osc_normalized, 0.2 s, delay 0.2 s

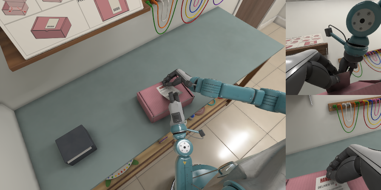R 579 82 888, 31 70 -64, 92 -40 0, 0, tips 15 40 124, 21 51 125, 5 44 122. L 487 82 905, 83 -42 -37, -47 -17 -87, 0, tips 15 -41 124, 20 -52 125, 4 -54 125. Base. Camera 191 355 1547, 48 -19 -86, -40 -92 -2

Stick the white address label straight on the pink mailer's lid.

[0.000, -0.004, 0.003, 0.000, 0.000, 0.000, 0.99, 0.000, 0.000, 0.000, 0.000, 0.000, 0.000, 0.000, 0.000, 0.000, 0.000, 0.000, 0.000, 0.000, 0.000, 0.000, 0.99, 0.006, -0.019, -0.006, 0.001, 0.007, -0.006, -0.001, 0.010, -0.002, 0.000, 0.000, 0.000]
